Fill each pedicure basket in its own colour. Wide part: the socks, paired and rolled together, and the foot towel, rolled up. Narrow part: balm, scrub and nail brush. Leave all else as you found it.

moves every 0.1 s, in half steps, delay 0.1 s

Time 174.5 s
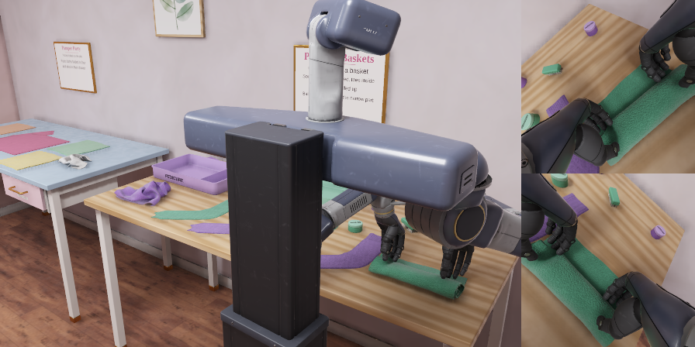C519 R624674541473592470541539583031t515524625i521570625m504570625r488570622l472573609e638611456 L592674565478591466432461439031t515476624i521429625m504430626r487430622l473428609e521644531

R500480500510500491500 L499480498510500493500
R497480497512500490500 L497478499512498490500
R494482494513500489500 L494482494513498489500m500501499
R491488490513500489500 L490488488513500489500
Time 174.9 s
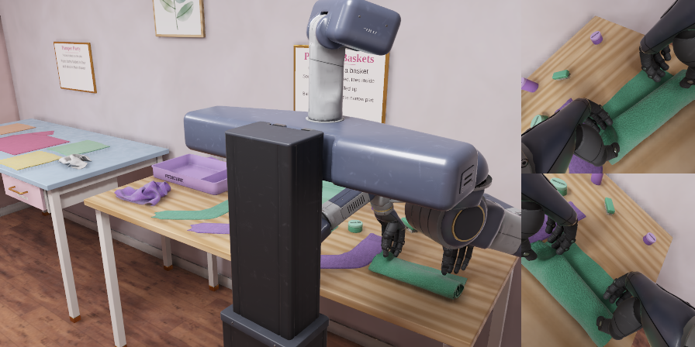C519 R624671541479595477543530585032t515523625i521570625m504570625r488571622l472573609e640610453 L592671565484595473430470435032t515477624i521429625m504430625r487429622l473428609e519645530

R489492487513500489500 L488492487513500489500i500499501
R489492485513500489500 L488492487512500490500
R487492485512500492500 L488492487513500489500
R487494485512500492500 L489494485514500491500
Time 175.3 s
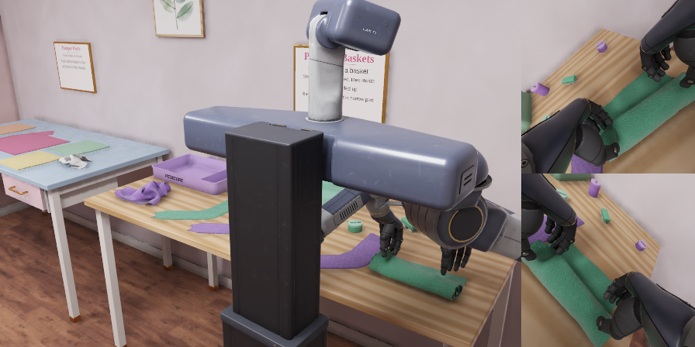C519 R622669539487598487545518588032t515523625i521570625m504570625r488571622l472573609e640612447 L590669563491598483428482433032t515477624i521429626m504430625r487429622l473428609e514649525

R487494485513500489500e500506475 L489494485514500491500i500500499
R487494485513500489500e501504477 L489492485512500490500
R489494487512500490500 L488494487510500491500i500501499
R491494490508500493500 L491496490510500493500m499500501
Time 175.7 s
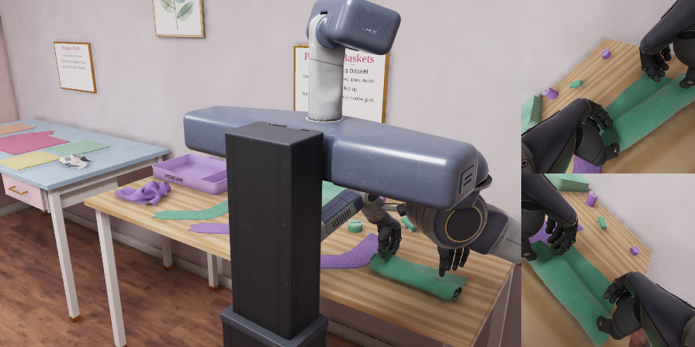C519 R620668536494600497546506589032t515523625i521570625m504570625r488571622l472573609e641614441 L589668560498600492427494432032t515477624i521429625m504431625r487429622l473428609e508652519

R491496492507500496500 L493496492507500496500
R494498495505500496500 L494496494503500497500m499499501
R497498497 Lm500499500
L498500501502500499500
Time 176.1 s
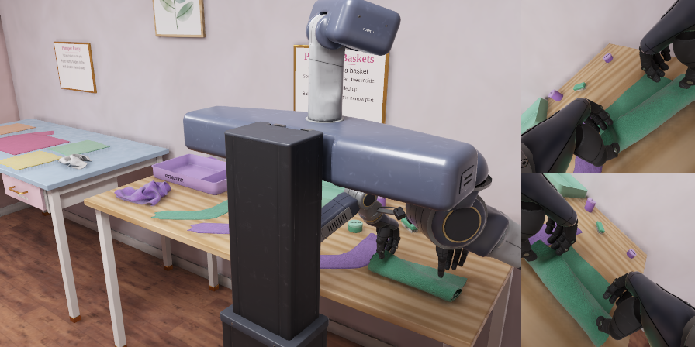C519 R619667535497600502546500589032t515523625i521570625m504570625r488571622l472573609e640615438 L587667559502600497427499432032t515477624i521430625m503430626r487429622l473428609e505653515

hold
hold
hold
hold
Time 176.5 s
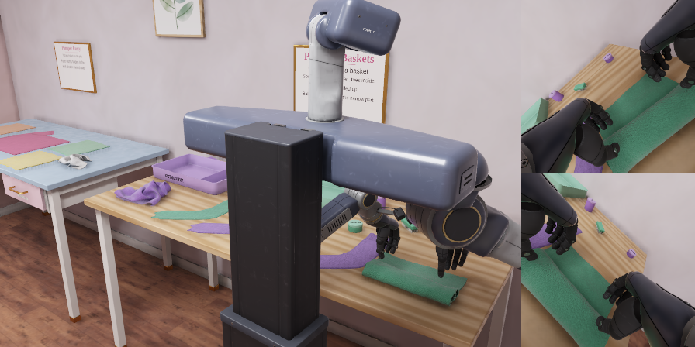C519 R619667535497600502546500589032t515523625i521570625m504570625r488571622l472573609e640616437 L588667559502600497427500432032t515477624i521430625m504430625r487429622l473428609e505653515

L497498499
hold
hold
hold
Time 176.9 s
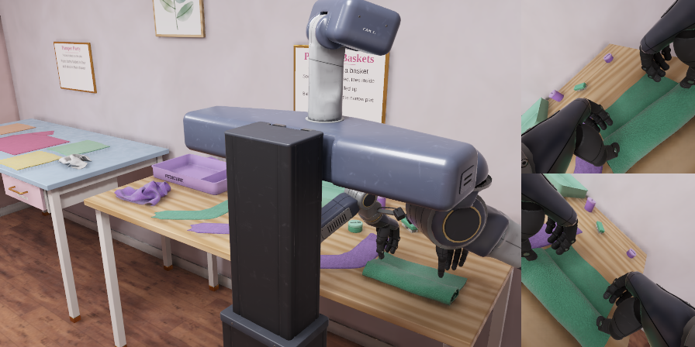C519 R619667535497600502546500589032t515523625i521570625m504570625r488571622l472573609e640616438 L587667559502600497427499432032t515477624i521430625m504430625r487429622l473428609e505653515

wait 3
R494502495503500497500t500498500i500502500m500502500r500502500l500502500 L496502495503502497500t500502500i500498500m500498500r500498500l500498500
R493504490506502494500 L493504490506502494500
R489506485510502493500 L488506487510502493500r500498500l500498500
R486508481512502490500 L486508483512502490500
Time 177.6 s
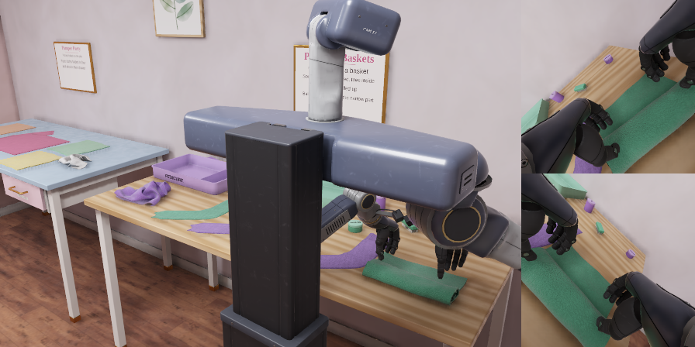C519 R619668534499600504546497589034t515522624i521572625m504572625r488572622l472574609e639617436 L587668559504600500426503432035t515478624i521428625m503428625r487428622l473426609e503654513

R483510480513502488500 L486510481513502488500
R483510480513502488500 L486510483515504487500
R483510480513502489500 L486510483515504489500
R483510480513502489500 L484510484513502489500
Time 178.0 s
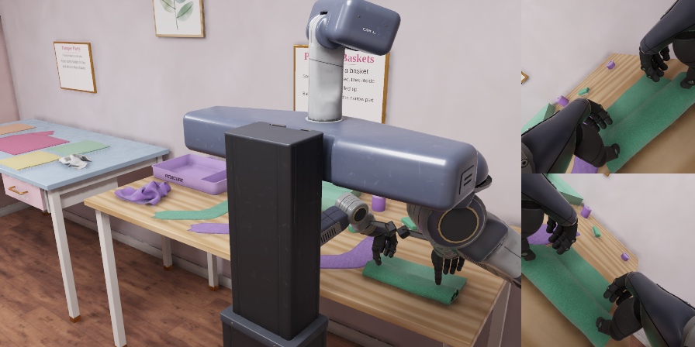C519 R616670530507599513547485587036t515521624i521572625m504572626r488573622l472575609e635623430 L585670555512599509426515435036t515478624i521428625m503428625r487427622l473425609e494655504

R483510480515502489500e478522469 L486510481513502488500
R484510482515502489500 L486510483515502487500
R486514481513502489500 L486514483515504489500
R486518483513502489500 L487518485513504489500
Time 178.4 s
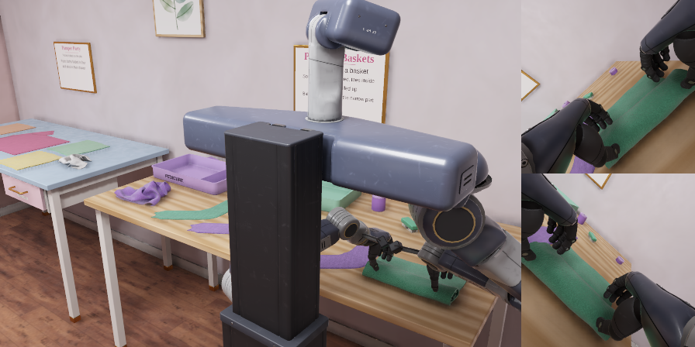C519 R613672527516596524547471584036t515521624i521572625m504572626r488573622l472575609e630628422 L582672552521596519427529438036t515478624i521428625m503428625r487427622l473425609e485654494

R489526491510502491500 L491526490510502491500
R495532497506500494500 L497534497506500494500
R500528500505500496500 L500530500505500496500
R500520500503500497500 L500522500503500497500
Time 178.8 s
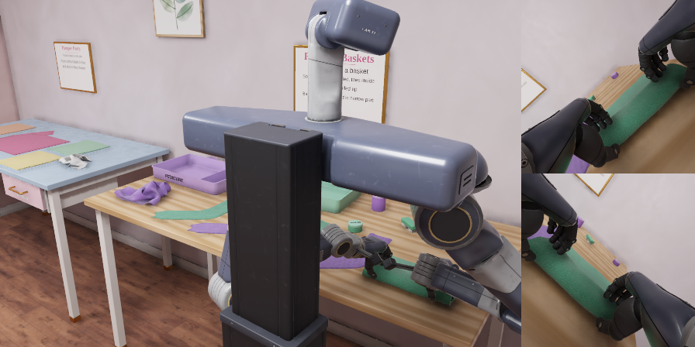C519 R612677525522592531545462581036t515521624i521572625m504572626r488573622l472575609e625633418 L581677551527592526428538442036t515478624i521428625m503428625r487427622l473425609e479652487

R498510501
hold
Lm501500500
hold
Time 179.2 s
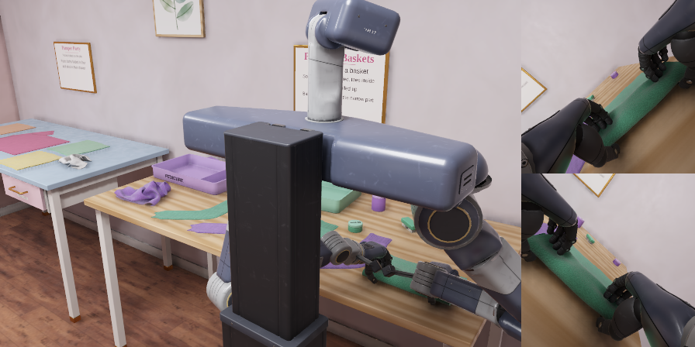C519 R612680525523592533545460580036t515521624i521572625m504572625r488573622l472575609e624634417 L581680551529592528428540443036t515478624i521428625m503427625r487427622l473425609e478652486

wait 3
L498502501
R500502500m499501500 Lm499500500
R500504500
R498504501
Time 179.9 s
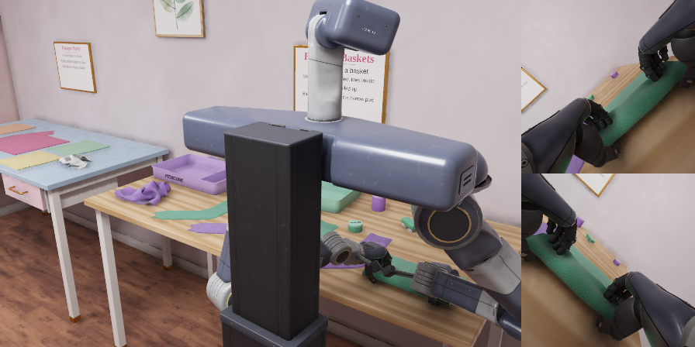C519 R612680525523592533545460580036t515521624i521572625m504572625r488573622l472575609e624634417 L581680551529592528428540443036t515478624i521428625m504427625r487427622l473425609e478652486

R498504501
L500502500
hold
Lm501501500
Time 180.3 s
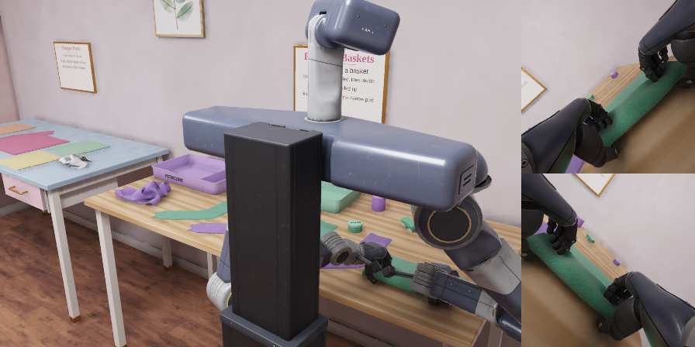C519 R612681525523592533545460580036t515522624i521572625m503573625r488573622l472575609e624634417 L581681551529592528428540443036t515478624i521428625m503427625r487427622l473425609e478652486

Rm501500500
hold
Rr500500499 Li500500501
Rt500501500i500499500m500499500r500499499l500499500 Lt500499500m500501500r500501500l500501500
R500502500t500505500i500495500m500495500r500495500l500495500 Lt500495500i500504500m500505500r500505500l500505500
Rr500496500 L500500500i500506500
R501502502t500505500i500495500m500496500r500496501l501495500 L501500502t500495500i500507500m500505500r500505500l500505500
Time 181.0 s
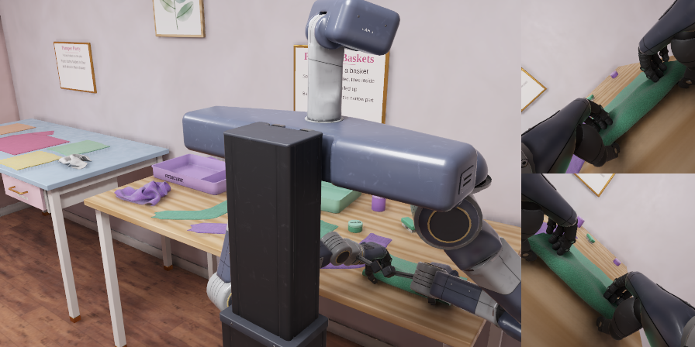C519 R612681526523592533545460580031t515524624i521570625m504570625r488570621l472572609e624634417 L581681551529592528428540443032t515476624i521429626m504430626r487430622l472428609e479652486

R501500502t500504500i500495500m500496500r500496500l501495500 L501500502t500496500i500506500m500505500r500505500l500505500
R501500502t500504500i500495500m500496500r500496500l500495500 L499502503t500496500i500507500m500505500r500505500l500505500
Rt500504500i500494500m500496501r500495500l500495500 L499502503t500496500i500507500m500506500r500505500l500505500
R503502501t500504500i500494500m500496501r500496500l500495500 L501502502502498499500t500496500i500507500m500506500r500505500l500505500
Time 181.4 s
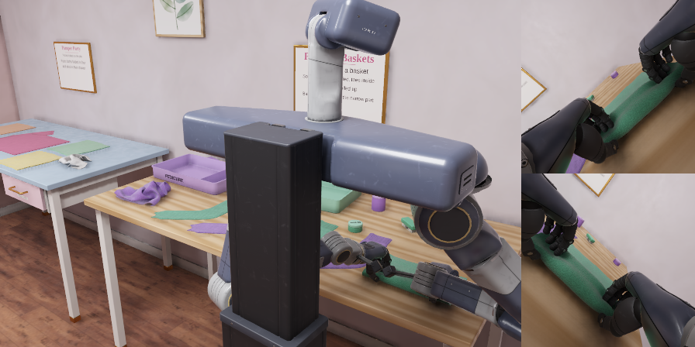C519 R612681526523592533545460580020t515529624i521565626m504564625r488565621l472566609e624634418 L582681552529592528428540443020t515471624i521436626m504436626r488436622l472434609e479652487

Rt500504500i500494500m500496500r500496500l500495500 L501502502t500496500i500508499m500505500r500505500l500505500
R503500501t500505500i500493500m500495500r500495500l500495500 L501504504t500496500i500508499m500506500r500505500l500505500
Rt500505500i500492499m500494500r500495500l500495500 Lt500495500i500508499m500506499r500506500l500505500
R503502501t500506500i500491499r500495500l500494500 L499504503t500495500i500508499m500506499r500506500l500505500
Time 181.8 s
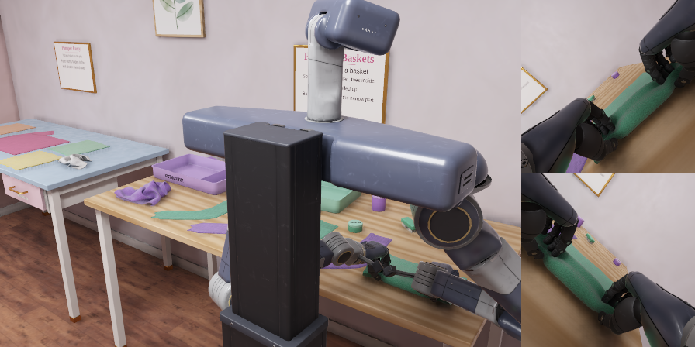C519 R613681526523592533545460580013t515532625i521560627m504560626r488560622l472560609e624634418 L583680552529591529429541443011t515468625i521442626m504441626r488441622l472440609e479652487

Rt500508499i500496498m500494499r500495500l500494500 L499504503t500494500i500508499m500506500r500506500l500505500
R503502501t500504499i500497499m500493499r500495500l500494500 L499504503t500493500i499509498m500505500r500506500l500505500
Rr500494500l500494500 Lt500497499i499503499m500506500r500506500l500505500
Rt500511497i499494498m500497498r500494500l500498500 Lm500507499r500506499l501505500
